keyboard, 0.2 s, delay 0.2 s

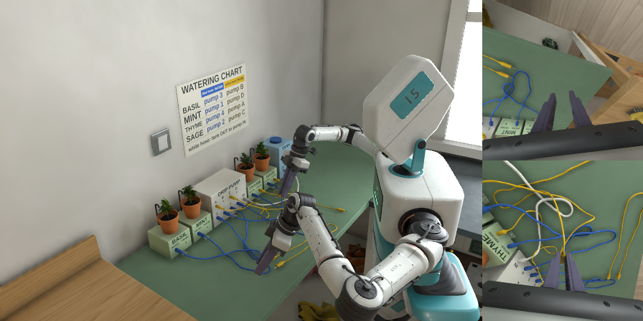R 120 846 1396, -36 92 -17, 41 -1 -91, 11. L 8 820 939, -46 88 8, -19 -1 -98, 31. Base. Camera 955, -3 44 90, 100 6 0

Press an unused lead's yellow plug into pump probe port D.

R> a33 r2 w2 e15 x11
